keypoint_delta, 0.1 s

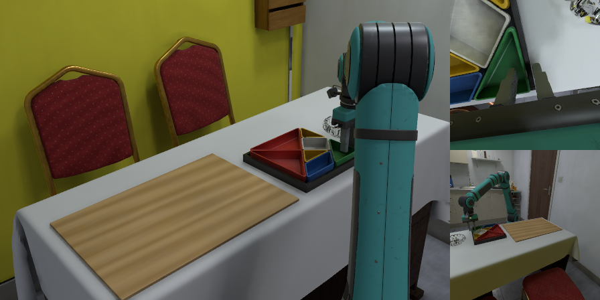R 321 632 1221, -1 100 -2, 75 2 66, 26. Camera 672, -2 46 89, 100 4 0

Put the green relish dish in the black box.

R500497500
